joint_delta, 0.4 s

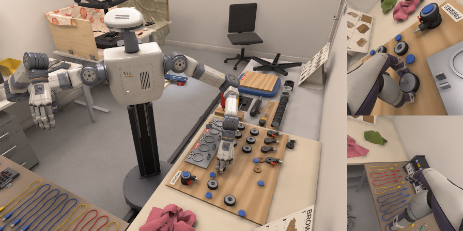R joints 25 86 19 130 91 -97 39, 380 -364 416, 0 0 -100, 100 0 0, 96, tips 15 -12 123, 21 106 124, 4 106 125, -13 107 122, -28 104 102. L joints 7 61 -24 107 63 -49 -9, 483 322 29, 0 0 -100, -84 55 0, 42, tips 15 -17 124, 24 -74 125, 6 -74 125, -10 -40 63, -21 -39 57. Torso joints 729. Base. Camera 1268 -71 959, -80 17 -58, 25 97 -5

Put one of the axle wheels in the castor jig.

R500498501500499498500500 L516537515544546467495485t502476495i498514498m500512498r500500496l500500497 B500500500
